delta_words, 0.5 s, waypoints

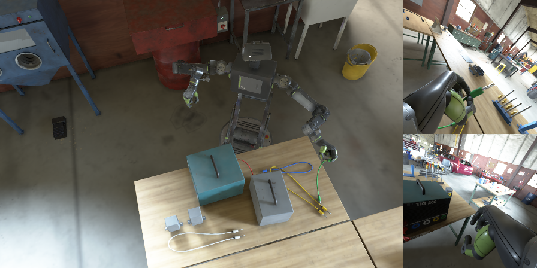R -154 1702 1217, 10 91 -40, -63 -25 -73, 16, tips 17 25 106, 17 68 107, 6 44 74, -10 40 66, -22 39 59. L 630 1675 769, -4 41 -91, -100 -2 3, 0, tips 18 -36 106, 19 -53 108, 7 -45 63, -10 -43 56, -21 -41 51. Base. Camera 2040, -5 86 51, 100 6 0

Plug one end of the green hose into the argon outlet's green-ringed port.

R right 0 open 1t500500501i500501500m500500501r500500500l500500500 L left 10 up 122 away 2 tipnear 15 cw 6 tipleft 1t502482489i504517488m500501501r500500500l500500500 B500500500
